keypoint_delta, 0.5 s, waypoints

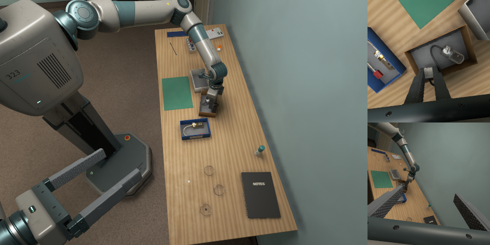R -154 416 131, 62 32 71, 77 -42 -48, 128. L 148 942 648, 0 100 -4, 39 4 92, 19. Camera 1864, -1 87 49, 100 1 0

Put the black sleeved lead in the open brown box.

R500500500500500500500500500 L481532493509498500494501520
